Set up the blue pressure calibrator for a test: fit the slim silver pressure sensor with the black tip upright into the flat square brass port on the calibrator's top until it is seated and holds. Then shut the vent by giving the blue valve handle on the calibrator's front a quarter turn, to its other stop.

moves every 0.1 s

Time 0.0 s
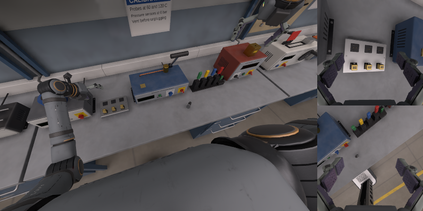C558 R587556356511594531593501464106e619535275 L402628351515582556584460537106e416613248

R500499497 L499499499
R498502498500502501500
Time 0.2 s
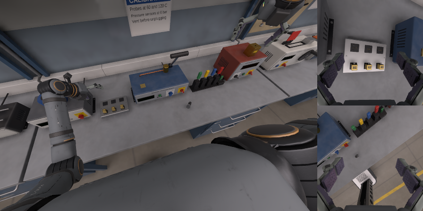C558 R587556356511594531593501464106e619535275 L402628351515582555584460537106e416613248

R496506498501505501500
R492513499501510503500
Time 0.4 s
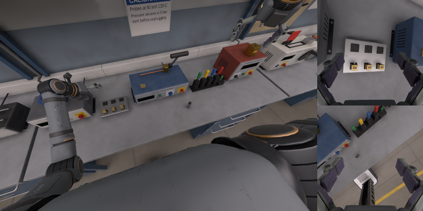C558 R586557357511594531592502461106e619535275 L402628351515582555584460537106e416613248

R488520499502515504497
R485526500502519505500
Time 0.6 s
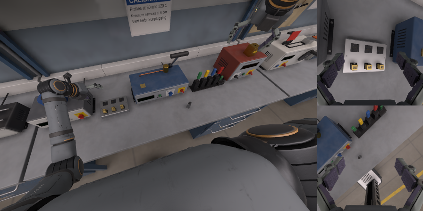C558 R584560357512594531588504453103e619538276 L402628351515582555584460537106e416613248

R482529500502521506500
R482531499502523507500e498516509 L500499498
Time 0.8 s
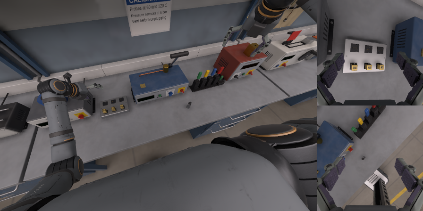C559 R581565357512594531582508443103e619540278 L402628351515582555584460537106e416613248

R481532498503523507497e498527512
R481533497503523508500e498524512
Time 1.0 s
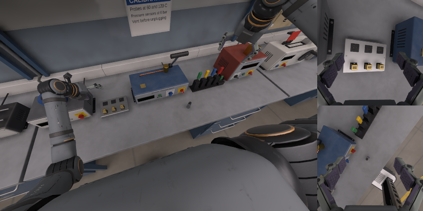C558 R578571358513594530573512433100e618544280 L402628351515582555584460537106e416613248

R481533497503523508500e499509504
R481534496503523508500e500497500
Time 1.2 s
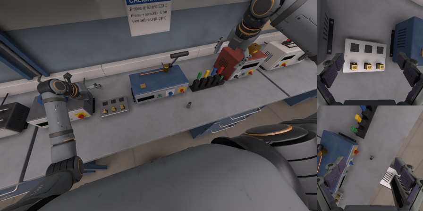C559 R575576358512595530563516424100e618546281 L402628351515582555584460537106e416613248

R482534495504523508497e500495501
R482534494504523508500e500497501
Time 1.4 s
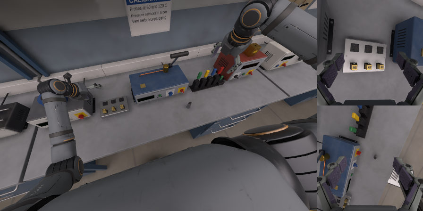C558 R572582357513594531551520417097e618545281 L402628351515582555584460537106e416613248

R482534494504523509500e499502502
R484533494504523509500e499503502
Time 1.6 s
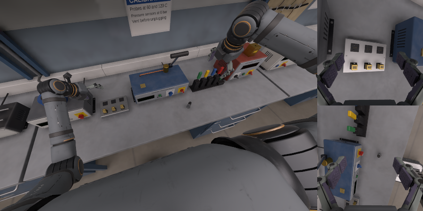C558 R569588357512594531539524411097e618545281 L402628351515582555584460537106e416613248

R485534494504523509496e500508501
R486533493505522509500e500511503
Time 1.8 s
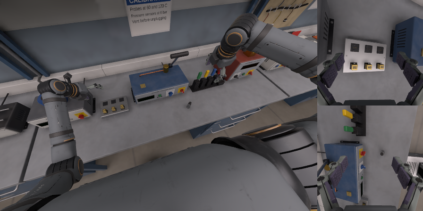C558 R567593356512594531529527408093e618546281 L402628351515582555584460537106e416613248

R486533492505522509500e500518502 Le500502503
R486533491505522510500e500519501 Le500501503
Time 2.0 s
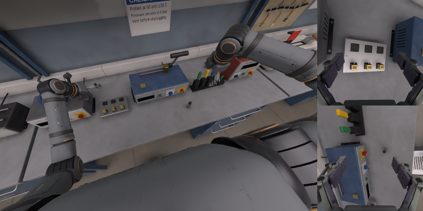C559 R564599355511594533512532406093e618548281 L402628351515582555584460537106e416613248

R487532491505522510497e499527500 Le500498502
R488532490505522510500e500525498
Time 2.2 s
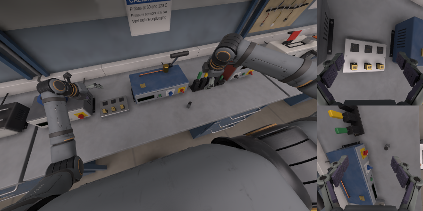C559 R562603355510594534502534406090e618552282 L402628351515582555584460537106e416613248

R489532490505522510500
R490531489505522510500
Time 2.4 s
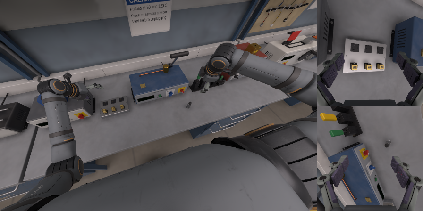C558 R560611353509593536484537408090e618557281 L402628351515582555584460537106e416613248

R491531489505522510497
R492530489505522510500
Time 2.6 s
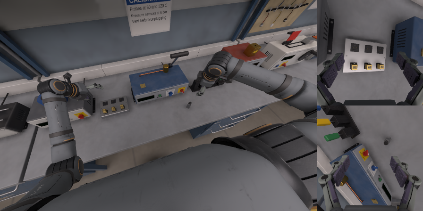C558 R558616352509592537471538412087e617562280 L402628351515582555584460537106e416613248

R493529489505522511500
R494528488505522511500
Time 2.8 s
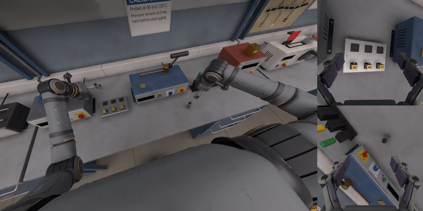C558 R557621350508592539458538418087e617567279 L402628351515582555584460537106e416613248

R494528488506521511497
R494527488506521511500
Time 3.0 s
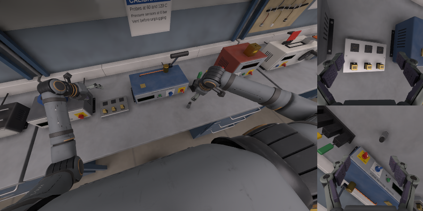C558 R556626349507591541446538425084e617569277 L402628351515582555584460537106e416613248

R495526489506521512500
R497525489506521512500
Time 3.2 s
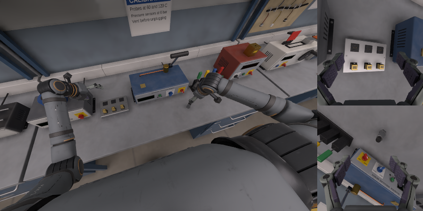C558 R555630347506590543435536434084e617574274 L402628351515582555584460537106e416613248

R498524489506521512497
R498523489506521512500
